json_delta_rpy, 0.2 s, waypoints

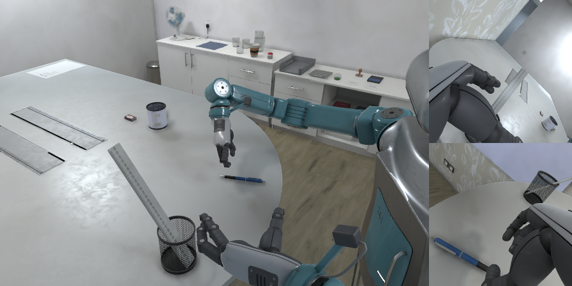R 507 -274 63, -26 5 -96, 17 99 0, 27, tips 16 18 107, 16 76 108, 6 43 74. L 479 187 269, 11 -99 -12, -99 -13 10, 96, tips 15 12 123, 21 -106 124, 4 -106 125. Camera 488 581 642, 7 -86 -51, -100 -7 -1

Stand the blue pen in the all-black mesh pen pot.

{"right": {"position": {"x": 0.9, "y": 0.5, "z": -14.0}, "rotation": {"roll": -0.1, "pitch": -0.1, "yaw": 0.0}, "grip": 0.23, "thumb": {"thumb_x": 1.0, "thumb_y": 5.0, "thumb_z": 0.0}, "index": {"index_x": 1.0, "index_y": -5.0, "index_z": 0.0}, "middle": {"middle_x": 0.0, "middle_y": 0.2, "middle_z": -0.5}}, "left": {"position": {"x": 0.1, "y": 0.2, "z": -0.1}}}
